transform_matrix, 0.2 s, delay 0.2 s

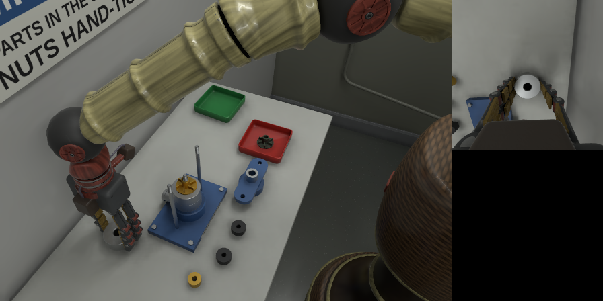R 624 515 27, 0 1 -100, 98 17 1, 58. Camera 229 692 670, 39 -56 -73, -82 -57 0
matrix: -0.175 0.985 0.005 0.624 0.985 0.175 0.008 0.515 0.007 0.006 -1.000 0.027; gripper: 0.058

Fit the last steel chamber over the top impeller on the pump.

matrix: -0.175 0.985 0.005 0.624 0.985 0.174 0.009 0.515 0.008 0.007 -1.000 0.056; gripper: 0.053
